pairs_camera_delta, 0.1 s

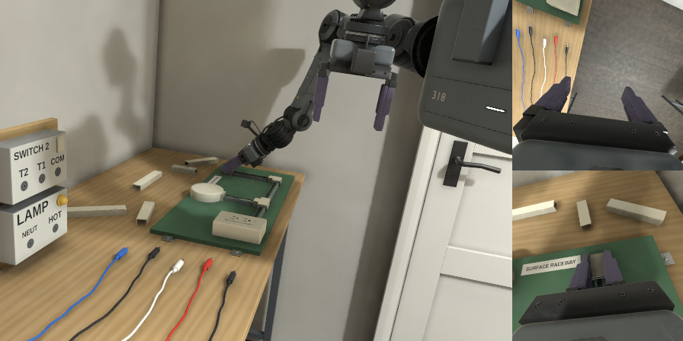R -95 -9 1453, -81 50 32, 21 -27 94, 25. L 154 -89 745, -14 94 32, 99 16 -3, 94. Base. Camera 451, 12 -95 -29

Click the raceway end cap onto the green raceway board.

R: position x=+1 y=+0 z=+0 rotation rx=-0.1 ry=+0.0 rz=-0.1 grip=+15 | L: position x=+0 y=+0 z=+0 | base forward=+0 left=+0 turn_left=+0.0
